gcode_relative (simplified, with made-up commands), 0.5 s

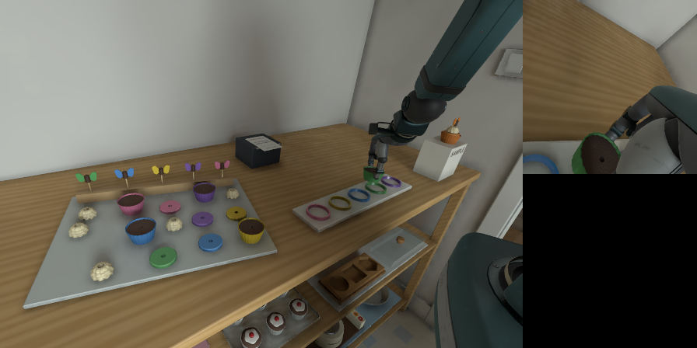R 250 -479 902, 0 1 -100, 34 -94 -1, 29, tips 15 15 124, 16 73 126, 6 45 64. Base. Camera 268 265 1213, 36 -81 -47, -90 -44 7

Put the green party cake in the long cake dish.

G91 G1 X-14.8 Y-17.7 Z-16.7 A0.0 B-0.3 C-2.1 S14.6
